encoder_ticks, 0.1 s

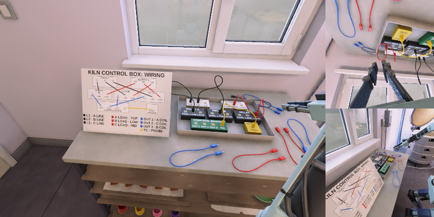R joints 32 25 -23 103 79 54 50, 556 -333 184, 79 12 -60, -33 91 -26, 17. Torso joints 241. Base. Camera 5 142 588, 77 6 -63, 8 -100 0
2407,2334,1781,3222,2950,2664,2615,17,241,0,0,2048

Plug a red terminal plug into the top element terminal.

2403,2369,1775,3242,2998,2597,2719,17,241,0,0,2048
